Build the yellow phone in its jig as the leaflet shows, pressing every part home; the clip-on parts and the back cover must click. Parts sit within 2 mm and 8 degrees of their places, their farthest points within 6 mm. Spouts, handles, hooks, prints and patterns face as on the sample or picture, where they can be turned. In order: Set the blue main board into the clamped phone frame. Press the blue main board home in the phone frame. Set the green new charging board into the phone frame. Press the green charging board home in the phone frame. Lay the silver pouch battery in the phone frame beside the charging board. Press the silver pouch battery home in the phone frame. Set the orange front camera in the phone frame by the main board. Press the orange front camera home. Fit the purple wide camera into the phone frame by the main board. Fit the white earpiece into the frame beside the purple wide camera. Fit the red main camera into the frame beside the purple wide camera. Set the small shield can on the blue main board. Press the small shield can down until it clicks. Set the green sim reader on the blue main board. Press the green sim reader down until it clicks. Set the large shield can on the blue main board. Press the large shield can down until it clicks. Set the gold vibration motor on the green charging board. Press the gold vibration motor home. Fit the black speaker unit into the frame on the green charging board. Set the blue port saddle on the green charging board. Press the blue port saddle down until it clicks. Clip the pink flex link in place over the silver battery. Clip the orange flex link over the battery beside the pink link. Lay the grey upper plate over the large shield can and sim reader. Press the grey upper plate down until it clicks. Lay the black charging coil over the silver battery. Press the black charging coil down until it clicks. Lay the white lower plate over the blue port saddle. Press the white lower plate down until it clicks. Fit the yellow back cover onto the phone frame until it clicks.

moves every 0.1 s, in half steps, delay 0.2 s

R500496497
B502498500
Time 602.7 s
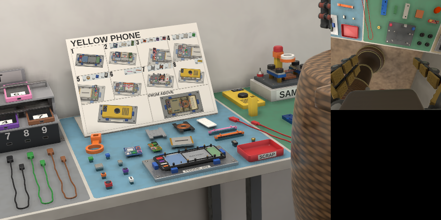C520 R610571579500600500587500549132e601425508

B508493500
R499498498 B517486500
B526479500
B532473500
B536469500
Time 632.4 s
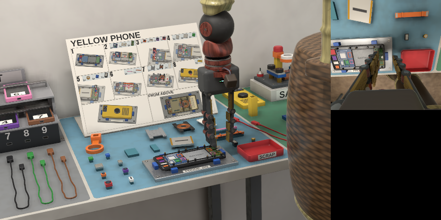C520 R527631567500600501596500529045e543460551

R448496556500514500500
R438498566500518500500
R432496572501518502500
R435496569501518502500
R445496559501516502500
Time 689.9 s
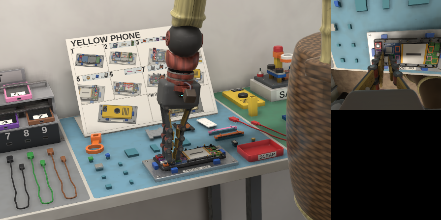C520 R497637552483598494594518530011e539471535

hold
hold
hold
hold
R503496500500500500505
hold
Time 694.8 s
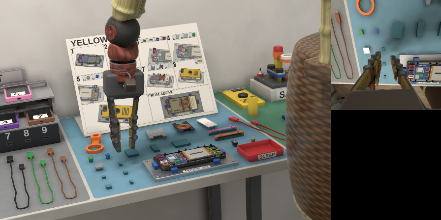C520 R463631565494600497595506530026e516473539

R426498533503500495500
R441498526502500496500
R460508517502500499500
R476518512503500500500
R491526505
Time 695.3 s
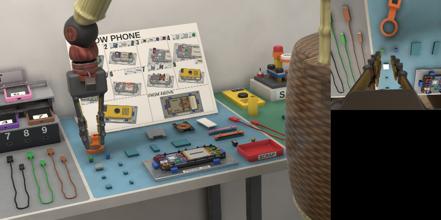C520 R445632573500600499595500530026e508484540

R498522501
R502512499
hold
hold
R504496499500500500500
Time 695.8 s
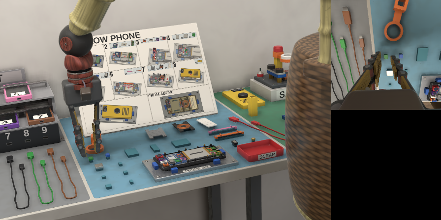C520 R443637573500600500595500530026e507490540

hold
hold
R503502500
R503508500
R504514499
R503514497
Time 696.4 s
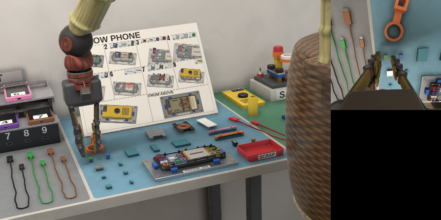C520 R443638573500600500595500530026e507491540

R503512497
R502508499500500500500
hold
hold
hold
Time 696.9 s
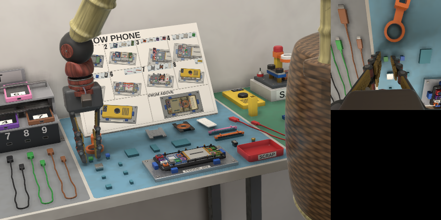C520 R443641573500600500595500530026e506494541

hold
hold
R503498500500500500484
hold
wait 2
R503494497
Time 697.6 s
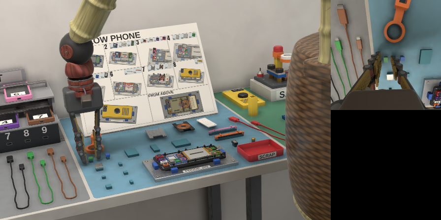C520 R443642574500600500595500530021e506494541

hold
hold
hold
R503496500500500500497
hold
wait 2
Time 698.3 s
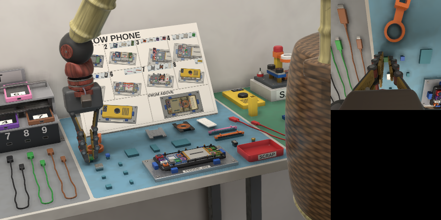C520 R443641573501600500595500530012e506494541

hold
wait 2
R503484497
R503470497
R504454499
R509448498
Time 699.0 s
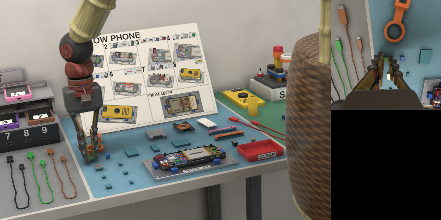C520 R444640573501600500595499530012e506492540

R523456494500500503500
R538470487498500504500
R560484479498500504500
R576490473498500507500
R597496467498500507500
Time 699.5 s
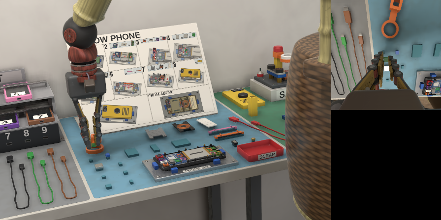C520 R447632572499600500595501530012e509483540

R610496464496500508500
R617496463496500508500
R617496463496500508500
R616496461496500508500
R609496462496500508500
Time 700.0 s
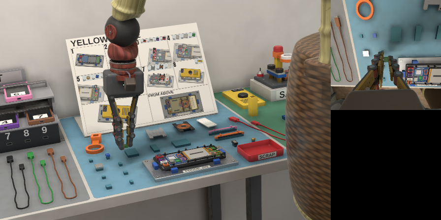C520 R473631563491600498595509530012e522468540

R597496467498500507500
R581498472499500506500
R560506479498500504500
R543516486
R522520492
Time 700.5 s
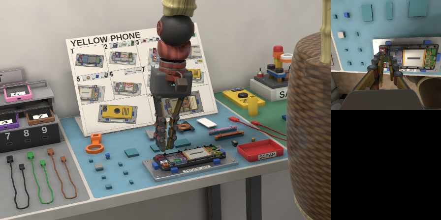C520 R497631556484599496594516529012e539465536

R510518497
R503510497
hold
hold
hold
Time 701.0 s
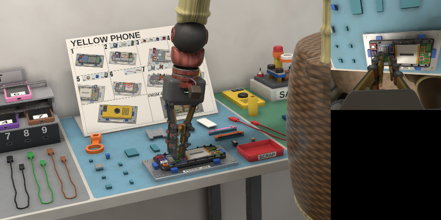C520 R500635554484599495594517529012e540469536

hold
R503500500501498502500
R504504499
R504504499
R504504499
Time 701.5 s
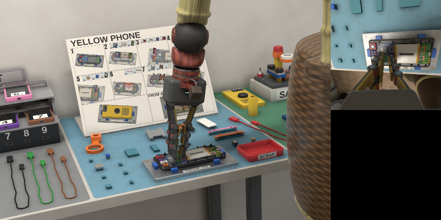C520 R500635554484599496594517530012e540469536

R503504500
hold
hold
R503498497
hold
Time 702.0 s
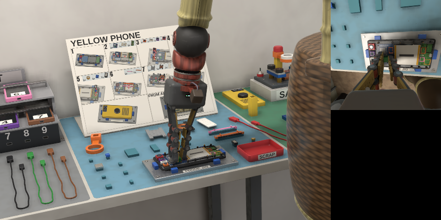C520 R501637554483599496594517530012e541471536

hold
hold
R504496499498500501504
hold
R504496499500500500500
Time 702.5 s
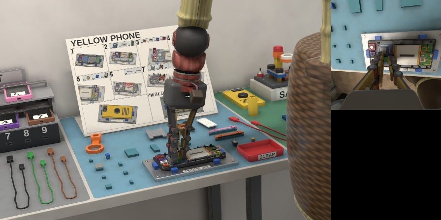C520 R501637554483598496594517530012e541471536

hold
hold
hold
hold
hold
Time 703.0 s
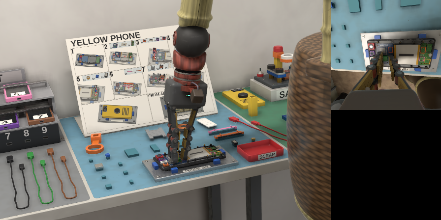C520 R501637554483599496594517530016e541471536

hold
R503492500
R502486499
R496484498
R491486495
R486492493498500501500
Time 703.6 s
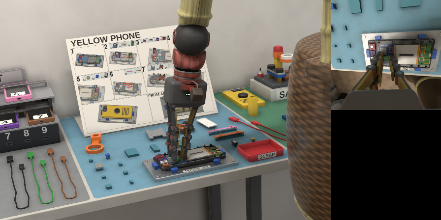C520 R500635554483598496594517530016e541469536

R485496491
R491502495497500500500
R496506495
R499510498
R499512498
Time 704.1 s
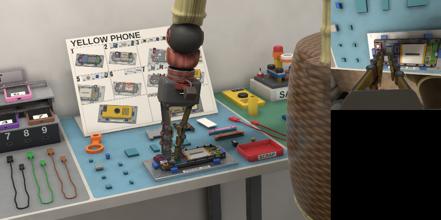C520 R497636553483598494594518530016e538470536

R499518498
R497522497
hold
hold
R499508498
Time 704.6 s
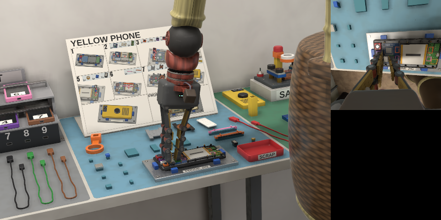C520 R497637553484599495594517530016e536471536

R502498499
R502496499
R502498499
hold
hold
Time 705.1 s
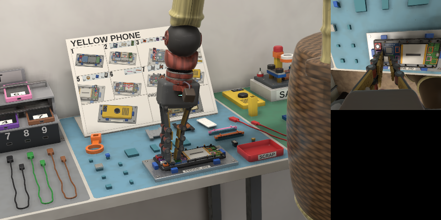C520 R497636553484599494594517530016e537470536

hold
R502490499501500502517
R502480499
R497470500
R491468502500500500500
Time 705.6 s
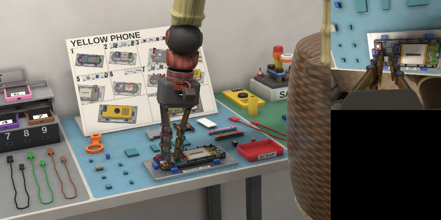C520 R497635553483598495594517530016e538469535

R474476503500500497500
R455490506501500494500
R435498509502500493500
R418500513504500492500
R403498515504500492500
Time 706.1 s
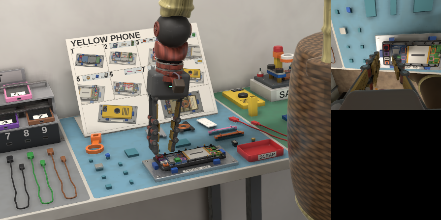C520 R488631554486599495594514530033e529465537

R396496513502500490500
R393494515504500489500
R401494515505500491500
R415496513504500492500
R432498512503500495500
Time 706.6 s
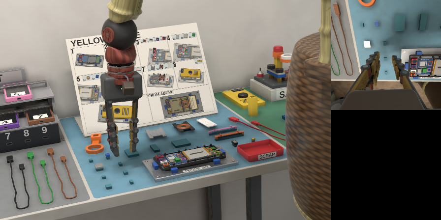C520 R463631558496600498595504530033e512471535

R452508508502500496500
R470518504
R486524501
R497520500501500502500
R504512499
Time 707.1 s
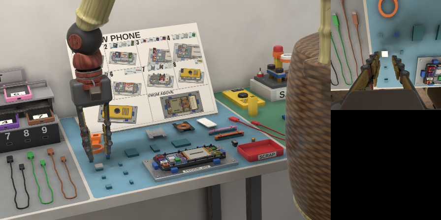C520 R451634560501600499595500530033e507479534

hold
R502496499
hold
hold
R503502500
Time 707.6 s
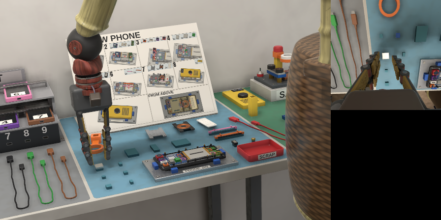C520 R451637560500600500595500530033e506482534

R503508500
R503514500
R502514499
R503512497
R503510497
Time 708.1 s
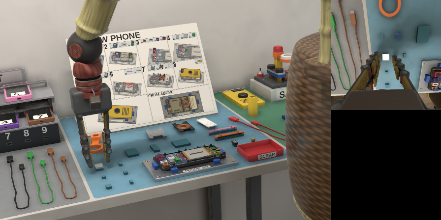C520 R450639560500600500595500530033e506483535

hold
hold
hold
hold
hold
R503496500500500500483
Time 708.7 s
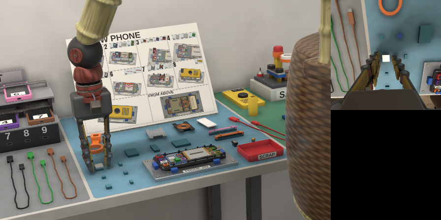C520 R450641560500600500595500530033e505486535

hold
hold
hold
hold
hold
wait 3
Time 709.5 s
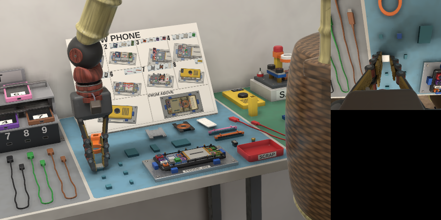C520 R450641560500600500595500530020e505486535

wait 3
R503484500
R503470500
R504454499
R512450498
R523456497498500501500
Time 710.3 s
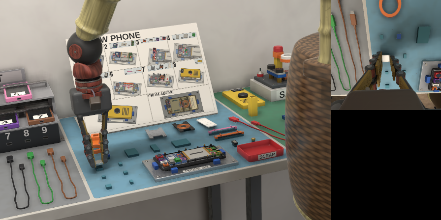C520 R451637560500600500595500530020e506482535

R540470498498500504500
R563486498498502504500
R580492499498500507500
R600496495498500507500
R611496494496500508500
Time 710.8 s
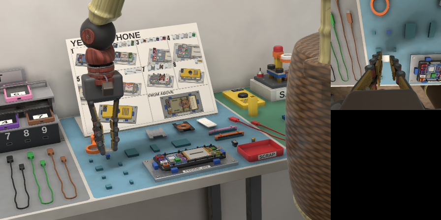C520 R462631560497600499595504530020e512472536

R617496494496500508500
R613498495496500508500
R600498495498500507500
R581498495498500504500
R559502496500500503500
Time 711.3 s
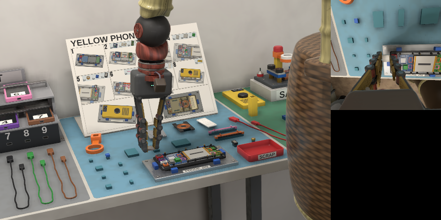C520 R488631559489599496595512530020e527464541

R542512497498500501500
R524518498
R510516500
R504508499
R503500497501500502500
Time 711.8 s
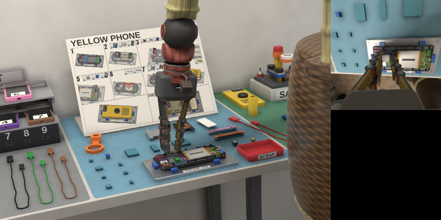C520 R497634558487599496595513529020e533467541

hold
hold
R503496500
R503500500
R503504500498498501500
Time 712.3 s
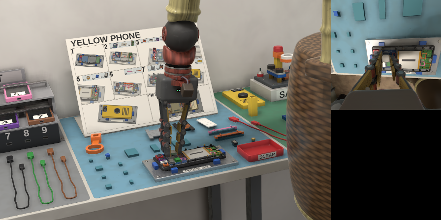C520 R497634558487599496595514530020e534467541

R503504500
R503504500
R503504497
R503504497
hold
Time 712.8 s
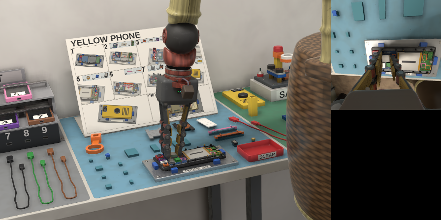C520 R497636558486599495594514530020e534469541

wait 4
R504498499
hold
hold
hold
R504498499500500500510
R504498499500500500504
hold
hold
hold
